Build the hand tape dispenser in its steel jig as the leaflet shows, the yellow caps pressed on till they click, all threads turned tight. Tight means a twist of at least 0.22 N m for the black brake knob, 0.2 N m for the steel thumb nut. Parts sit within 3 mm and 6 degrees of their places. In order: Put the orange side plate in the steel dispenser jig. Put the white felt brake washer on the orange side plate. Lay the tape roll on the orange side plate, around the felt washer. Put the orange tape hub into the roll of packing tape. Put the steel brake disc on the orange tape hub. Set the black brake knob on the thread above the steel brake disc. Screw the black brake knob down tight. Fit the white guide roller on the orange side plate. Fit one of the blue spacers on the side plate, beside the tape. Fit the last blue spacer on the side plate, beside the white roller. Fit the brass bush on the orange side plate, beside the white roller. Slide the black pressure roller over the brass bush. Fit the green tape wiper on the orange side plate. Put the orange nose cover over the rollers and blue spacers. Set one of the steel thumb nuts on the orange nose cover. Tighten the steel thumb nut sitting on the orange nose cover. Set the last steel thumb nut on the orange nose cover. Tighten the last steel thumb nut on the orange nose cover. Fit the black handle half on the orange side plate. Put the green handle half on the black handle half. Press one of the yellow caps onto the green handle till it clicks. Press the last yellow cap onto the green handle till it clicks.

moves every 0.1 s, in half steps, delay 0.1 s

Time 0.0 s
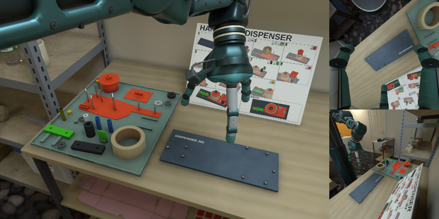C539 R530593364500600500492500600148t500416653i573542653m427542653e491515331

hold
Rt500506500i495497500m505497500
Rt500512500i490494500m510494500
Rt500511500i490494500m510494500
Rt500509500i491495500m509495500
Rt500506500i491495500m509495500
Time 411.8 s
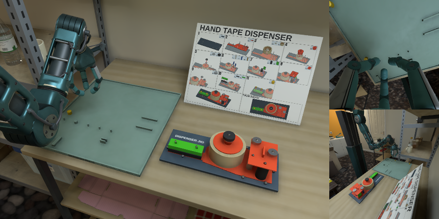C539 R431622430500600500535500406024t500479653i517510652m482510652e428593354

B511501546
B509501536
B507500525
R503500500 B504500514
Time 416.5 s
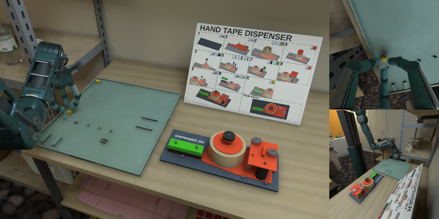C539 R411643434500600499542499409024t500479653i517510652m482510652e418596353

R503524500
R502524499
R500520500
R500514500
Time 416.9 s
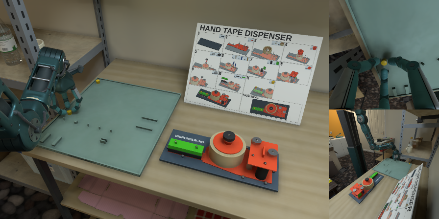C539 R411647434500600501542500409024t500479653i517510652m482510652e419596352

hold
R500502500
hold
R500500500
Rt500504499i498499500m502499500
Rt500506499i496498500m504498500
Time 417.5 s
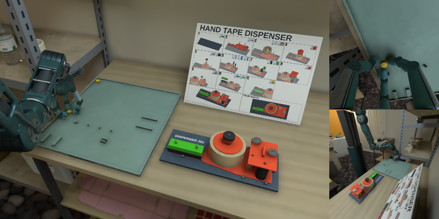C539 R411649434500600501542501409024t500480653i517510652m483510652e418596352

Rt500505500
Rt500504500i496498500m504498500
Rt500504500i496498500m504498500
Rt500505500i496498500m504498500
Rt500502499i497498498m503498498
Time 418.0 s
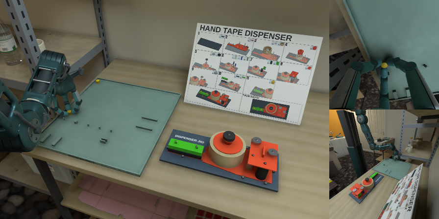C539 R411649434500600501542501409013t500486653i513508653m487508653e418596352

Rt500507496i490494494m510495494
Rt500512493i484491490m516491490
Rt500513492i483490489m517490489
R500498500t500512493m516491490
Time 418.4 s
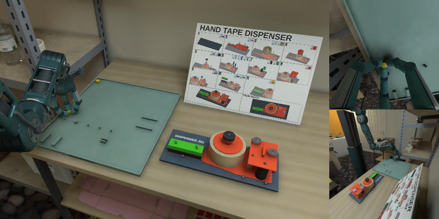C539 R411649434500600501542501409010t500487652i512507652m488507652e418596352

R500484500
R503466498t500512494
R515446493500504500500
R531436488498508501500
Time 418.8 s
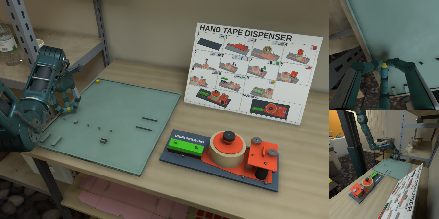C539 R412644433500600501541501409010t500487651i512507652m488507651e419596352

R564444481498518501500
R595460471500526500500
R613480462500532500500
R619492457499534498500
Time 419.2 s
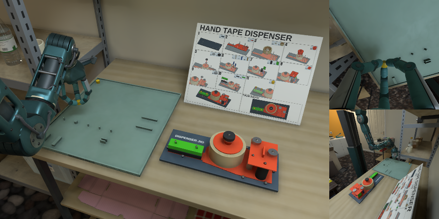C539 R427634429499600501527501404010t500487651i512507652m488507651e421597350

R621500450497536500500
R620502449499538498500
R619502447499538498500
R618500446499538498500
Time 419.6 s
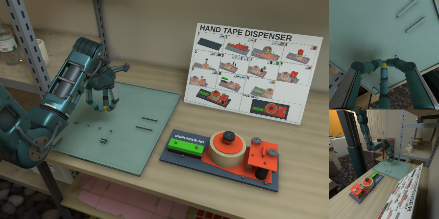C539 R452634418499600501500501400010t500487651i512507652m488507651e426598344

R618500443499540498500
R617502441499538498500
R614502438499538498500
R612500435499536498500
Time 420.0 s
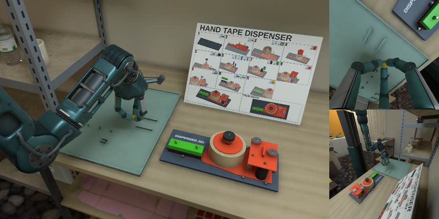C539 R477634406499600501472500404010t500487651i512507652m488507651e431598342

R603500437499534498500
R594500441499530498500
R579502448499526498500
R563500458499520498500
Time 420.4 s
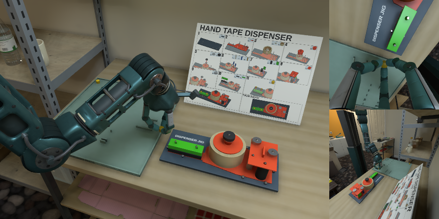C539 R499634392499600501450500413010t500487651i512507652m488507651e438596341

R543502471499514498500
R528504483499508498500
R512508493
hold
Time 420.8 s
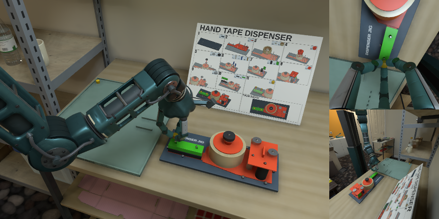C539 R507635387499600500442500418010t500487651i512507652m488507651e442595341

R500504500
hold
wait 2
R498502501
R498508501502500499500
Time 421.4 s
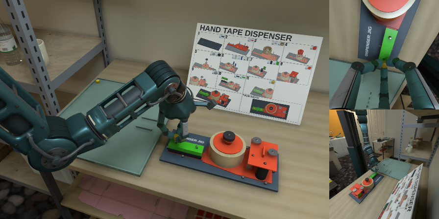C539 R507635387499600500442500418010t500487651i512507652m488507651e442595341

R498512501
R500512503
R500510503
R501510502
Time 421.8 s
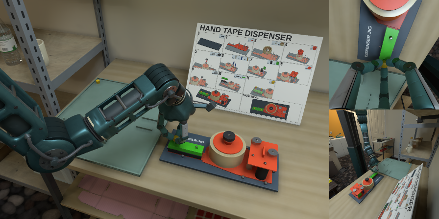C539 R507637387500600501442501418010t500487651i512507652m488507651e441596340

R500512500
R500512500
R500512500
R501506502
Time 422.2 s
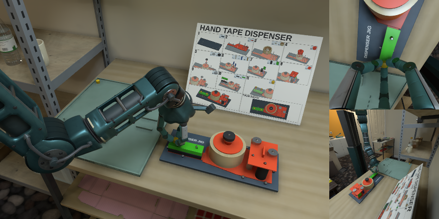C539 R507640387500600501442501418010t500487651i512507652m488507651e441596340

hold
hold
R500502500t500514492i480488486m519489487
R500506500t500523486i470483476m529484477
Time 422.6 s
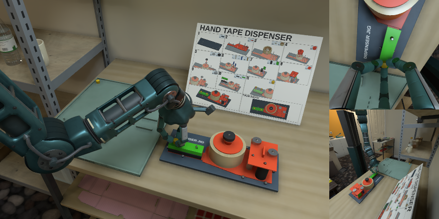C539 R507640387500600501442501418010t500487651i512507652m488507651e441596340

R500510500t500526483i467481471m533482473
R500514500t500526483m533482473
R500518500i467481471
R500520500
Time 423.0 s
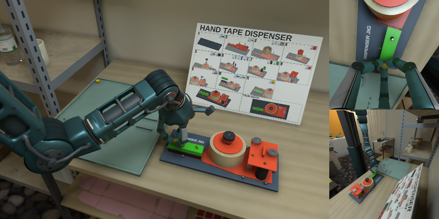C539 R507641387500600501442501418009t500488651i511507651m488507651e441596340

Ri467481472
hold
R500512500
R500506500
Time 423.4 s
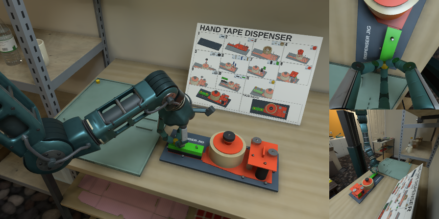C539 R507641387501600502442502418008t500489650i511507651m488507651e441596340

R500502500
R500500500
R500498500m533481471
hold
hold
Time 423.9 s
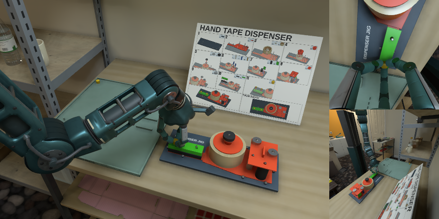C539 R507641387500600501442501418009t500488650i511506651m488507651e441596340

R500500500t500514492i482489488m519489488
Rt500499500i499500500m501500500
Ri501500500m499500500
Rt500499500i501500500m499501500
Rt500499499i501501499m499501499
Rt500498499m499501499
Rt500498500i501501500
hold
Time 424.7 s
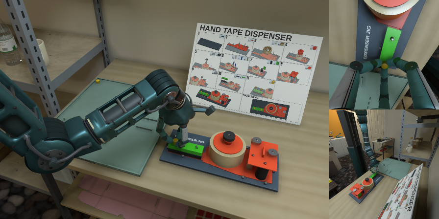C539 R507641387500600501442501418015t500485650i514508651m485509651e441596340

hold
Rt500498501i501501501m499501501
Rt500497501i502501501m498501501
Rt500497501i502501501
Ri503501501
R500492500t500498501i503502501m498501501
R497476500
R489456506499498498500
